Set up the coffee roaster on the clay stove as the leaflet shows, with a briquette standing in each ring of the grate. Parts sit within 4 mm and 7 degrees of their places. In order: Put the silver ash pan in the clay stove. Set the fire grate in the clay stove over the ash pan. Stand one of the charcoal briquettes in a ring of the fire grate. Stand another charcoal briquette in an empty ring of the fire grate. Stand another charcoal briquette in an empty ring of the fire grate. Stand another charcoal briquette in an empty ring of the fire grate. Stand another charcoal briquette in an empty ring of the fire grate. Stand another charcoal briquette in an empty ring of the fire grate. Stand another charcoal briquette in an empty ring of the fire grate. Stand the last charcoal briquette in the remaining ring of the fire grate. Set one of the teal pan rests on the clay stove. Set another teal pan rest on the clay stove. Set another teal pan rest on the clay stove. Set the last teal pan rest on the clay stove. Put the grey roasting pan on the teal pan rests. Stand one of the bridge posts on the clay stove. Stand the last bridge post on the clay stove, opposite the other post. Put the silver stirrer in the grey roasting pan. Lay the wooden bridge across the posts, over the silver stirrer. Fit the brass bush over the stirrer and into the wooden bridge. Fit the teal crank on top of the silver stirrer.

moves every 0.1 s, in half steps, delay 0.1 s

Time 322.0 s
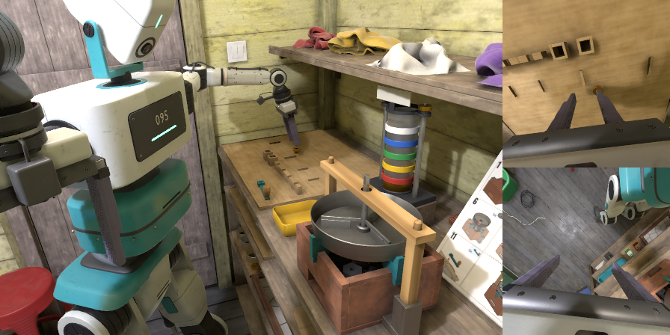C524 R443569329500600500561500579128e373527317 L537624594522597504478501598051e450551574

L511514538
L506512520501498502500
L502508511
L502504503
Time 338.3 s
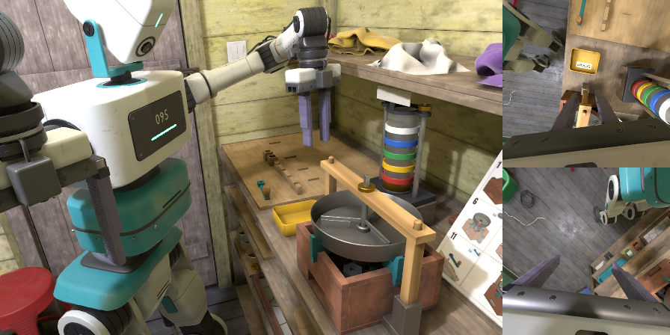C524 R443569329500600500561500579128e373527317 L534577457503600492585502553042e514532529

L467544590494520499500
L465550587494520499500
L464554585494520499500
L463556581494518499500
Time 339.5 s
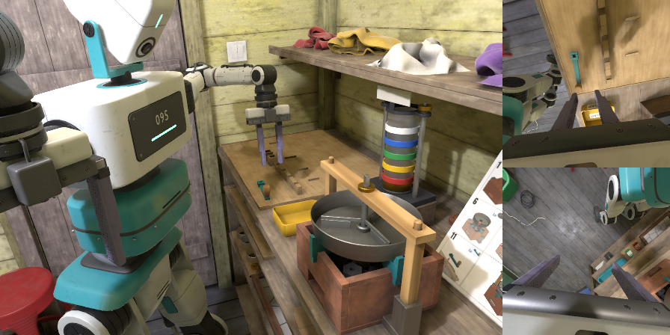C524 R443569329500600500561500579128e374528317 L509612512503598479598501520042e452551573

L464544571502504499500e415500495
L470536559e439502493
L480528542e459500494
L488520528e475500495
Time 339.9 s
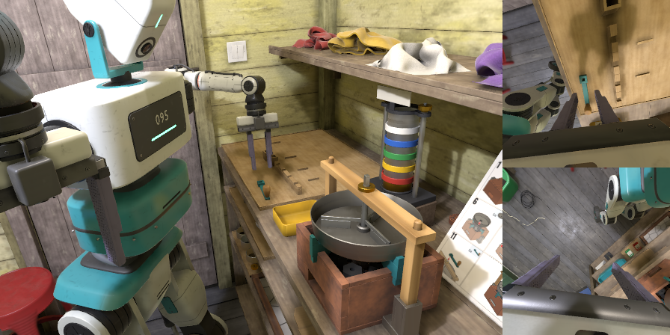C524 R443569329500600500561500579128e373528317 L501621526504598479598500517042e432551572

L493512514502502499500
L497506507
hold
L500502500
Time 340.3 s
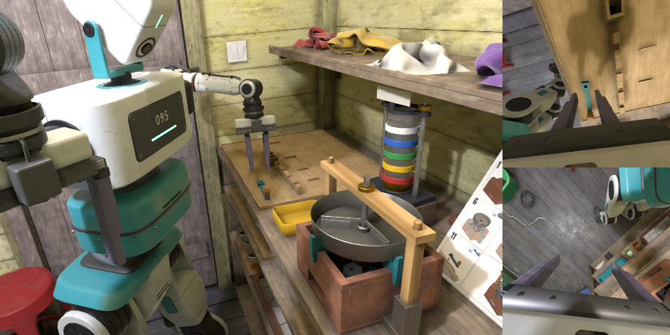C524 R443569329500600500561500579128e374528317 L500624529504598480599499516042e428551571

hold
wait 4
L500512500
L500526500501498502500
L500536500
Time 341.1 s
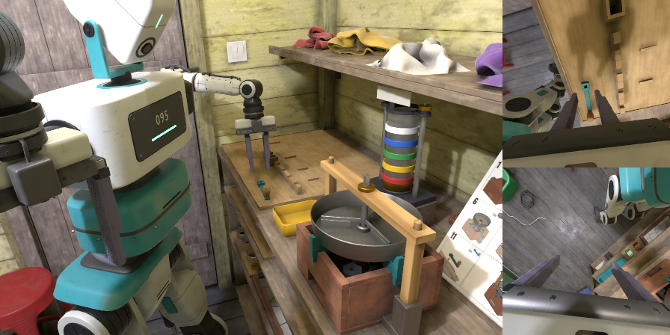C524 R443569329500600500561500579128e374528317 L500625529504598480599500516042e429551571

L500540500
L500536500
L498530501
L498522501
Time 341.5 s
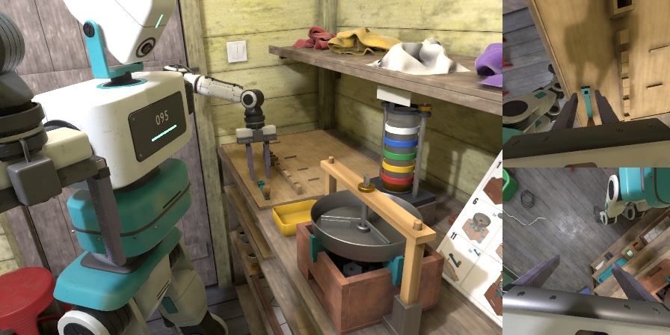C524 R443569329500600500561500579128e374528317 L500634529503598480598500517042e431550572

L500514500
L502508499
L500504500
L500502500
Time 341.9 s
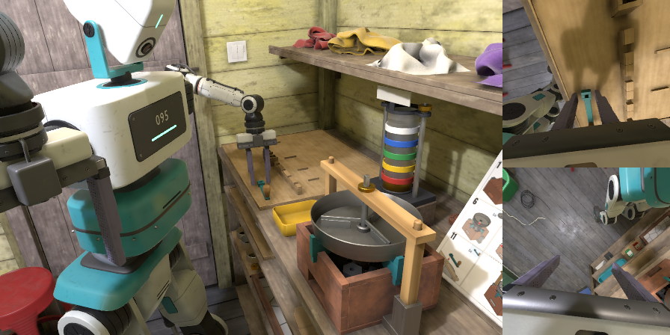C524 R443569329500600500561500579128e374528317 L500636529503598480599500517042e432550572

Le498508501
hold
L500500500498500501469
hold
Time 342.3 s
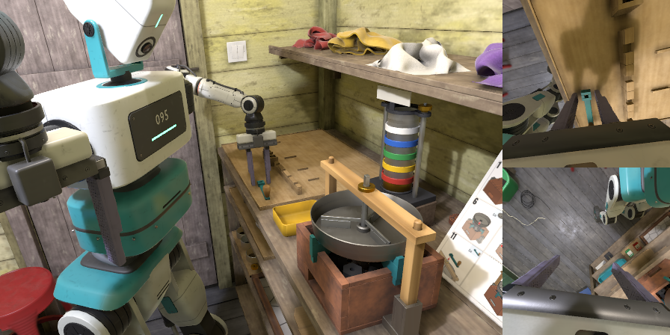C524 R443569329500600500561500579128e373527317 L500637529503598480599500517042e432551572

L500500500
hold
hold
hold
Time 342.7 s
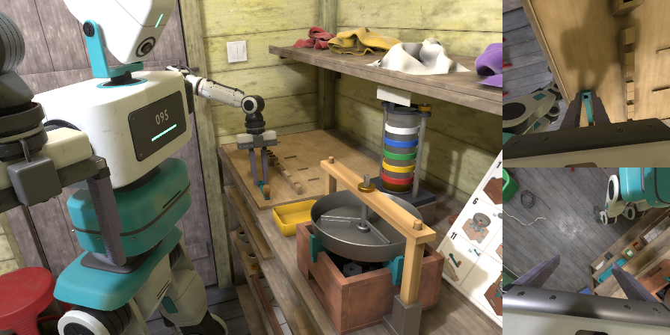C524 R443569329500600500561500579128e373528317 L500637529503598479599501517023e432551572

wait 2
L500486500
L501472497
L504464485
L512458468
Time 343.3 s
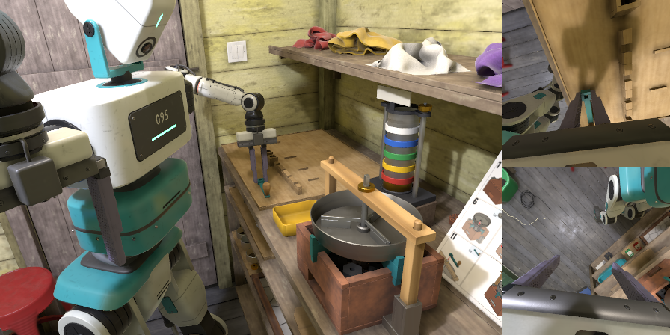C524 R443569329500600500561500579128e373528317 L500634529503598480598501517023e431550572

L523452448
L528446430
L530444419e581510505
L529442415e593510502
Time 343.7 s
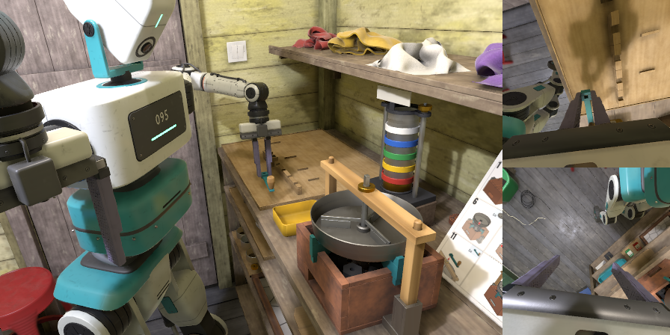C524 R443569329500600500561500579128e373528317 L504624518503598480598501517023e440551573

L530442416499500498500
L529442415
L526440414
L527438416
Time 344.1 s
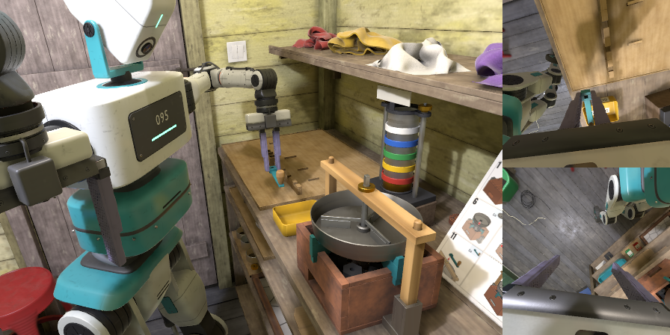C524 R443569329500600500561500579128e374528317 L511611500504598480599500517023e462551572

L526440417
L526440417497498499500
L525438415
L526438414497498499500e588464433
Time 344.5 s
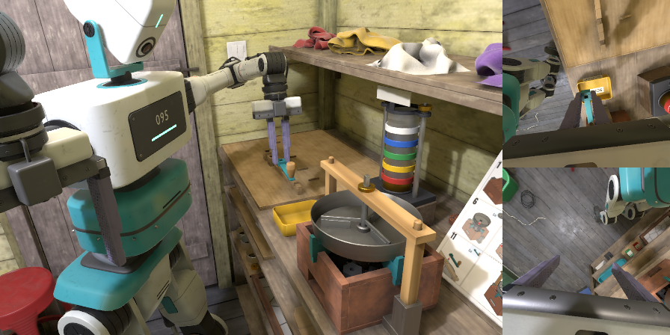C524 R443569329500600500561500579128e374528317 L517596479504598480598500518023e491546559

L527440416e578462430
L527442416500496500500e570460425
L526442414
L528444413497498499500
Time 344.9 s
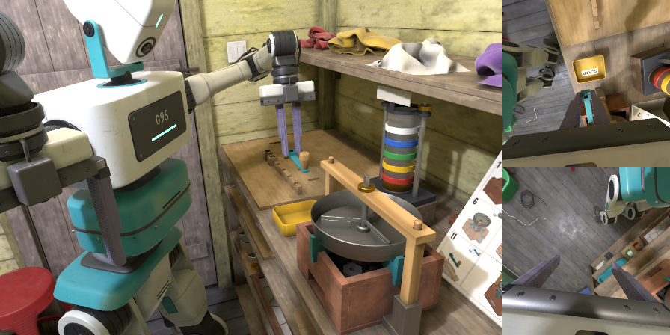C524 R443569329500600500561500579128e374528317 L522584463504598480598500520023e504540547

L531448411496498498500
L534452411499496498500
L536456410499496498500
L539460408499496498500e523466409
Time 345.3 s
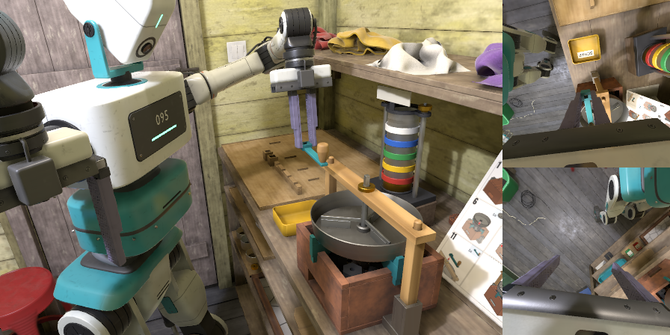C524 R443569329500600500561500579128e374528316 L530572441504598480597501522023e517530522

L543470407e516470409
L546478408498496497500
L552490409
L554500412499498498500
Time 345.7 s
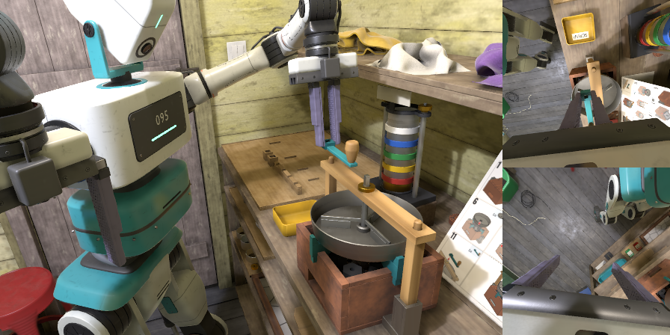C524 R443569329500600500561500579128e374528316 L538566424505598481597500525023e519525506

L549512426499498498500
L543518442
L530520463
L520518479
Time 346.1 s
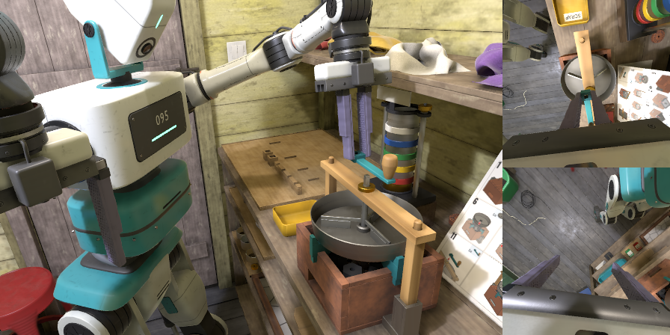C524 R443569329500600500561500579128e374528316 L549568406505598481597500526023e519526485

L510512490
L507506495
L503502498
hold
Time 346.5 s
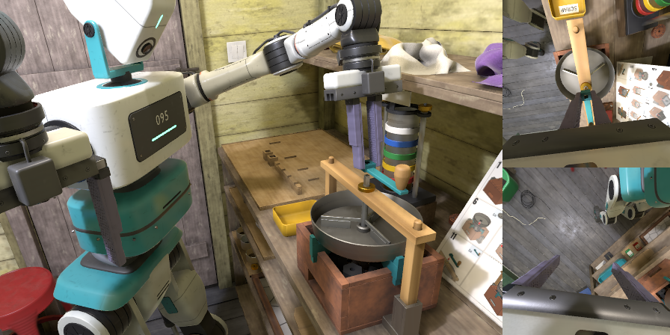C524 R443569329500600500561500579128e374528316 L551571404506598481597500526023e519527484

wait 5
L500502500
L498506501
L498508501498498501500
L500508500
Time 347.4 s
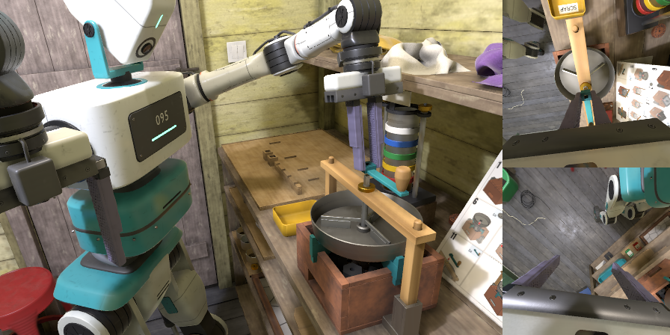C524 R443569329500600500561500579128e374528316 L550572404506598480597499526023e520528484

L500508500
L500508500
L500510500e501496502
L500510500
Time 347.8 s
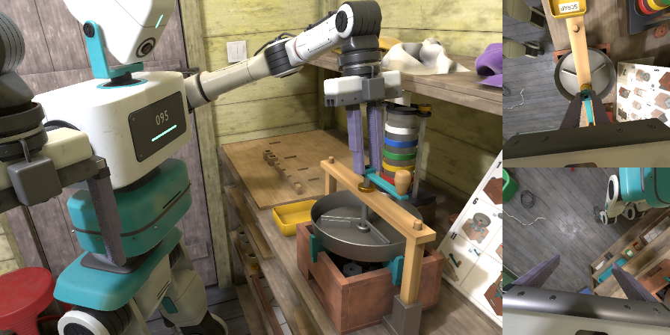C524 R443569329500600500561500579128e374528316 L551574404505598480596500527023e520528485

L500510500
L500512500
L500510500
L500510500
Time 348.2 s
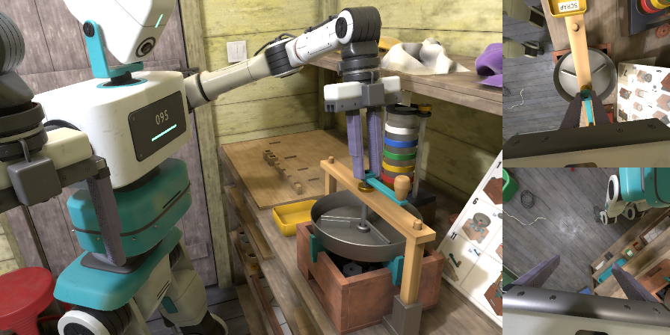C524 R443569329500600500561500579128e373528316 L551576404505598480596500527023e520529485

L500510500
L500510500
L500506500
hold
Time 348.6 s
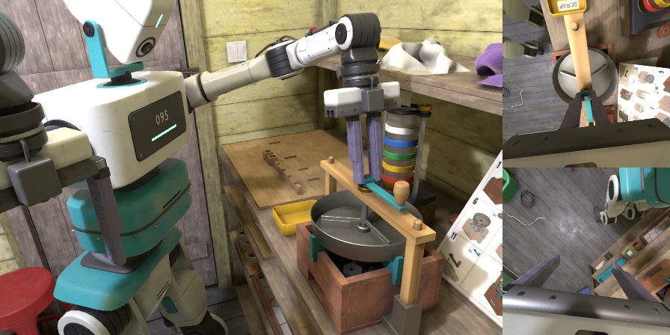C524 R443569329500600500561500579128e373528316 L551578404506598480596500527023e521530486

hold
L500502500500500500510
L500502500500500500505
hold
hold
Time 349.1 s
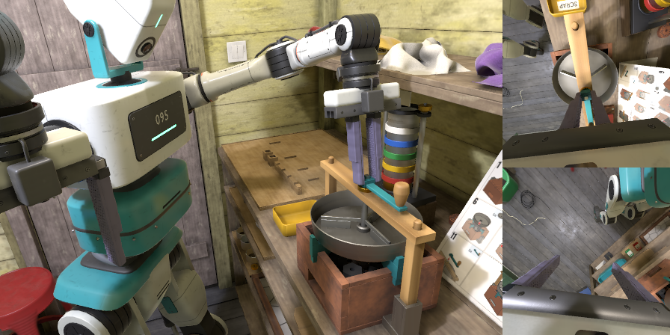C524 R443569329500600500561500579128e373528316 L551579404505598480596500527028e521530486

L500492500
L500476500
L500458500500500500540
L500442500500498500540
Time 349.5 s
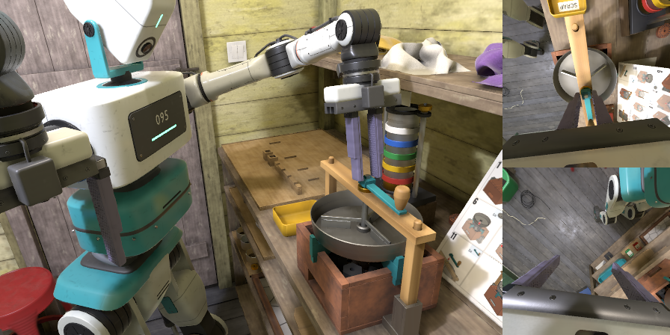C524 R443569329500600500561500579128e374528316 L551574404505598480596500527028e520528485

L492432506500500500540
L479426519502500499540
L463428535502500499540e488460528
L445434547500500500540e491464550
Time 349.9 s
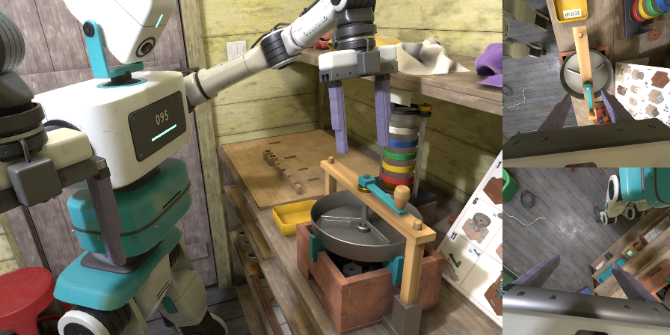C524 R443569329500600500561500579128e374528316 L547560407506598480596500527084e518523484

L440446551498500501533e494474555
L445460547e493482551
L455472538
L470482527
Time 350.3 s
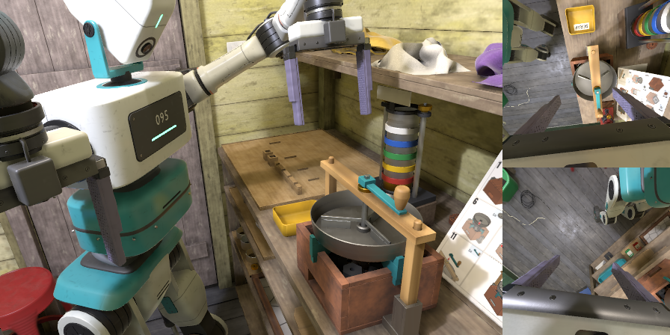C524 R443569329500600500561500579128e374528316 L536549417506598479596499527128e516517496

L481490515
L490494510
L493498505
hold
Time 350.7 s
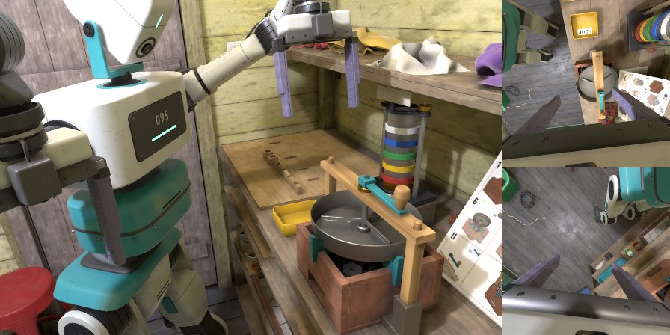C524 R443569329500600500561500579128e374528316 L532547421506598480596500527128e516516500

L500500500
hold
hold
hold
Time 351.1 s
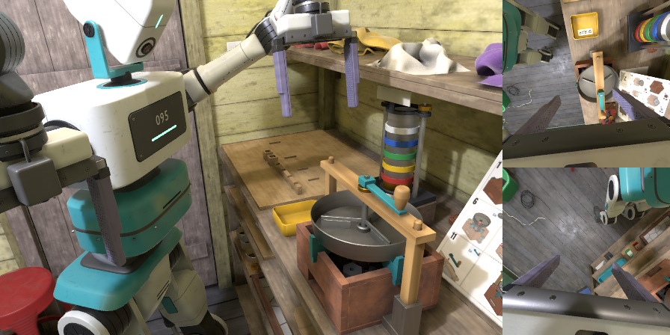C524 R443569329500600500561500579128e374528316 L532547421506598480596500527128e516516500

hold
hold
hold
hold
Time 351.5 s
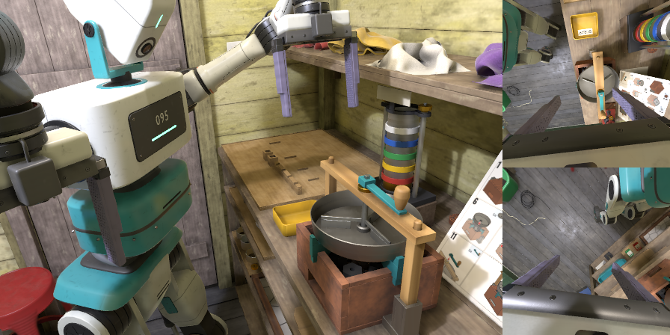C524 R443569329500600500561500579128e374528316 L532547421506598480596500527128e516516500

hold
hold
hold
hold
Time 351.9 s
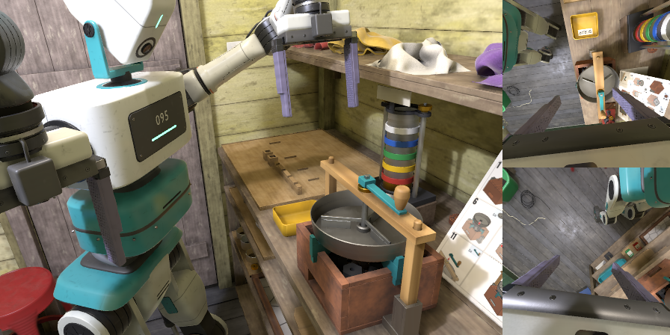C524 R443569329500600500561500579128e374528316 L532547421506598480596500527128e516516500

done
